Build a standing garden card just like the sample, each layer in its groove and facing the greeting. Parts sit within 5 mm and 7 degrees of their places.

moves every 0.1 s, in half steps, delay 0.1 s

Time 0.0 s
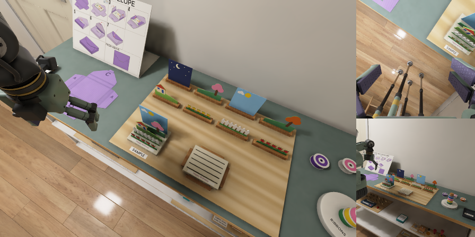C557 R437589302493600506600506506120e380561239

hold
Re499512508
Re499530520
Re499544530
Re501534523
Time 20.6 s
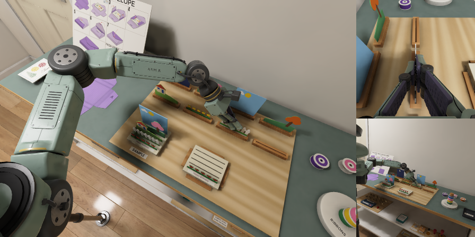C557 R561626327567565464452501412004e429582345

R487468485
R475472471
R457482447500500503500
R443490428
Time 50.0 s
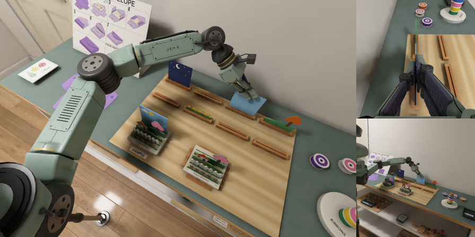C557 R574611351570560462452500412001e447588344

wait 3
R500494500
R500486500
R500474500
R499468498
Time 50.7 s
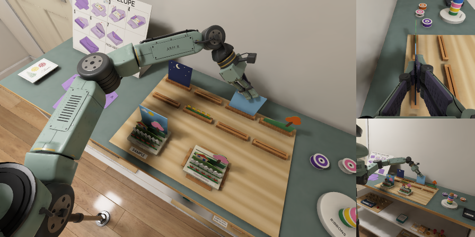C557 R574609351570560462452500412001e447587344

R490468485e486474499
R476472466
R456480443501500502500
R443490425
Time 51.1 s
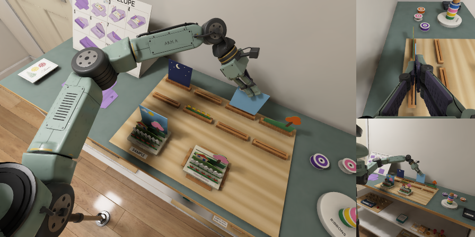C557 R571603346570561462453500412001e440582344

R437498414503502503500e423474500
R437500412501502504500e429468495
R435500409e431466491
R433500410501502504500
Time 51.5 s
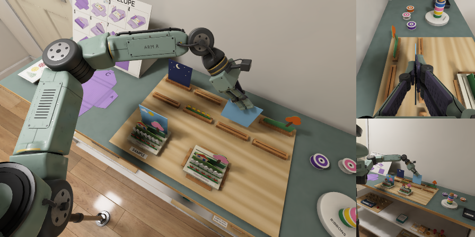C557 R560602330569562464453501412001e428578344

R434500411501502504500
R437500412501500504500
R441504419
R448506431500502503500e459470480
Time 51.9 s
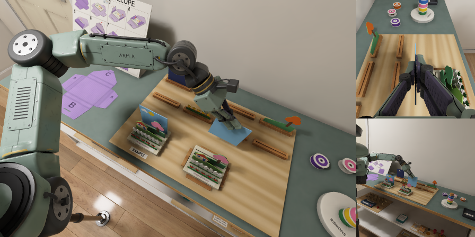C557 R546603311568564464453501412001e415570340

R464510449e473482487
R476516466e484494493
R488516484
R496514495
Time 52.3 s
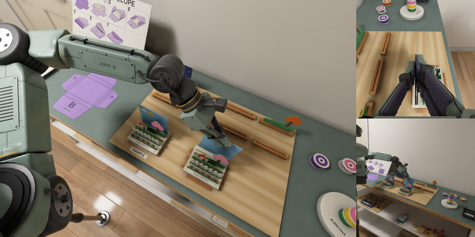C557 R538605299567565464452500412001e408566337

R500508500
R500504500
hold
hold
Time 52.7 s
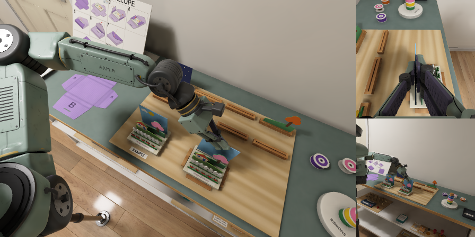C557 R538607299567565464452500412001e408567337

R500506500
R500512500
R500514500
R500510500
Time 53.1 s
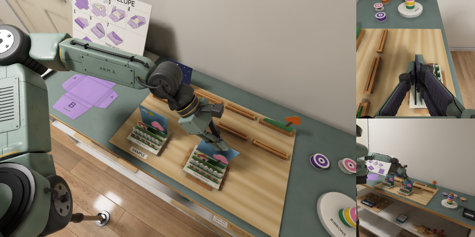C557 R538609299567565464452500412001e408567337

R500508500
R498508501499500498500
R495510504495502494500
R491512505494500490500
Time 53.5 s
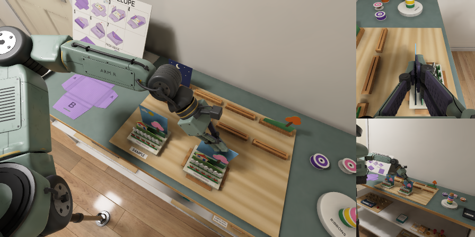C557 R537610299567564463452500412001e408568337

R493508504
R496504501499500498500
hold
hold
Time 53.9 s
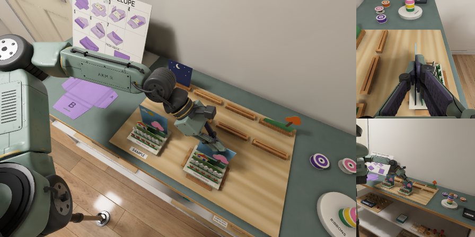C557 R536611299570560461452500412001e404574338

R500502500500500500509
hold
R500500500
R500488500
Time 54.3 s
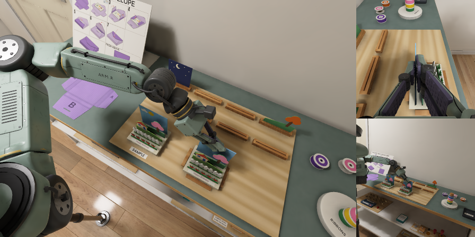C557 R536612299570560461452500412005e404574338

R500476500
R500460500
R500446500
R498428501e501474492
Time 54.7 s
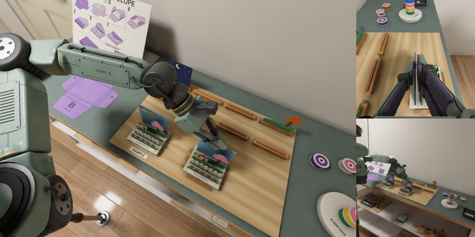C557 R536604299570560462452500412005e404572338

R497416503500500500540e502472490
R494416502500500500540e499474490
R490424506500500500540e495480491
R481442511500500500540e488490492
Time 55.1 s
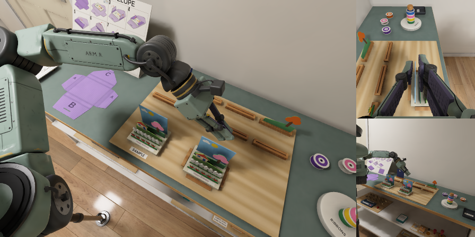C557 R535589300570561462452500412014e404567336

R473458515500500500540e479504494
R469482519499500498540e472516495
R467498520499502498540e469520495
R475506514500502500540e476516497
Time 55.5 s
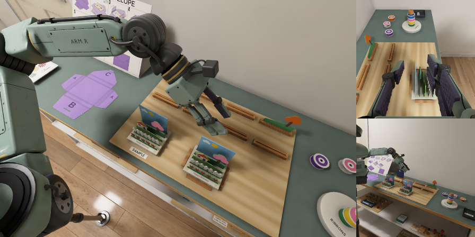C557 R528582304570560462452500412054e398568334

R485508507500500500540
R494508502500500500540
R498504501498500501538
hold
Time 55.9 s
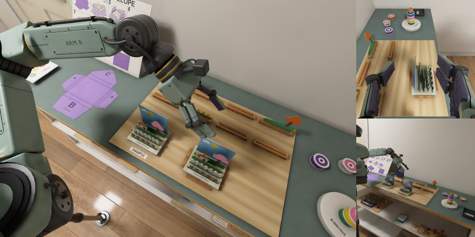C557 R526583305570560461452500413089e396570334

hold
hold
hold
hold
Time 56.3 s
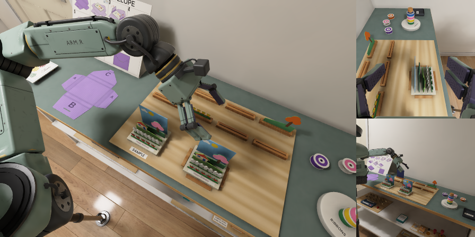C557 R526583305570560461452499413110e396570334

hold
hold
hold
hold
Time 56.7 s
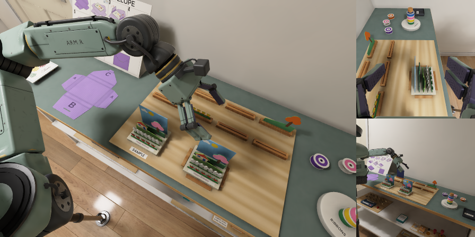C557 R526583305570560461452499413110e396570334

hold
hold
hold
hold
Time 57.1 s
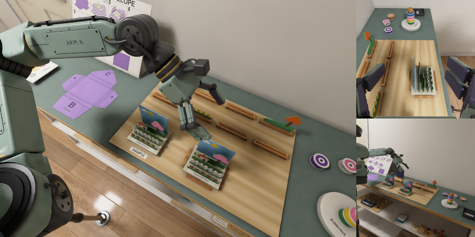C557 R526583305570560461452499412110e396570334

done
